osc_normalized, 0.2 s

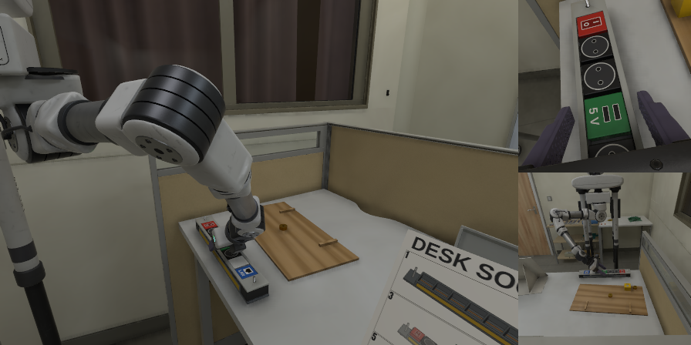R 588 31 46, 1 75 -66, 100 -2 0, 70. Base. Camera 326 -648 480, 46 84 -29, 87 -49 -1

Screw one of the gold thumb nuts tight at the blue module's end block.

[0.009, 0.001, 0.074, 0.000, 0.000, 0.000, -0.28, 0.000, 0.000, 0.000]
